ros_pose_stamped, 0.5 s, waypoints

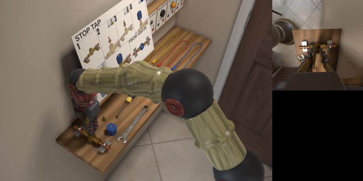R 596 -180 94, 1 -5 -100, 98 -20 2, 14. Camera 206 371 1040, 23 -63 -74, -93 -37 3
pose: {position: {x: 0.5965, y: -0.1804, z: 0.0938}, orientation: {x: 0.774, y: 0.633, z: -0.010, w: 0.021}}
gripper: {position: 0.0138}

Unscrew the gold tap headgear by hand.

pose: {position: {x: 0.5966, y: -0.1802, z: 0.0935}, orientation: {x: 0.768, y: 0.640, z: -0.010, w: 0.019}}
gripper: {position: 0.0288}
